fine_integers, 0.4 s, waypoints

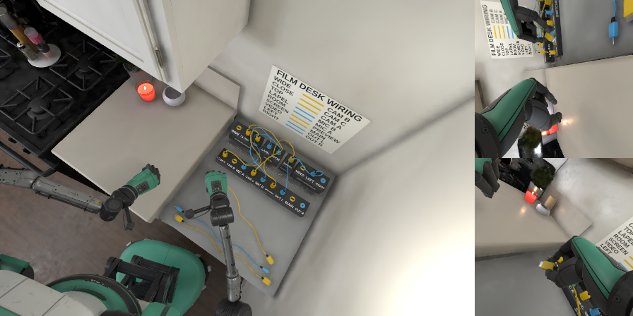R 522 -183 110, 30 16 -94, 85 40 34, 6, tips 16 32 124, 16 61 125, 6 45 63, -10 43 56, -22 42 50. L 476 47 134, 61 43 -67, -58 82 0, 10, tips 15 -29 124, 15 -64 126, 6 -44 74, -10 -40 66, -21 -39 59. Base. Camera 285 -280 1028, 36 2 -93, 27 -96 8
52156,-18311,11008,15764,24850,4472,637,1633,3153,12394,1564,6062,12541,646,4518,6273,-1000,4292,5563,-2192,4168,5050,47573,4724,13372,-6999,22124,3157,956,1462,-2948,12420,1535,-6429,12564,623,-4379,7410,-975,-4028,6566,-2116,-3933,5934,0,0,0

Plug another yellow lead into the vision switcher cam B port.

56679,-20540,11517,12026,24966,2688,0,2032,6213,11066,2088,3054,11052,641,4528,6276,-1013,4317,5554,-2153,4169,5041,47590,4715,13366,-6998,22131,3159,946,1459,-2951,12420,1486,-6463,12541,615,-4381,7389,-985,-4108,6480,-2134,-3982,5903,2,-15,0
